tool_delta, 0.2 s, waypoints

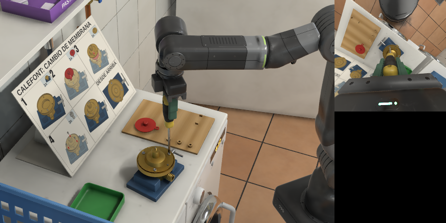R 20 908 1043, 0 100 0, 29 0 -96, 32. Camera 1152, 1 66 75, 100 -1 0

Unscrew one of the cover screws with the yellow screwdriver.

R499499500500500559491
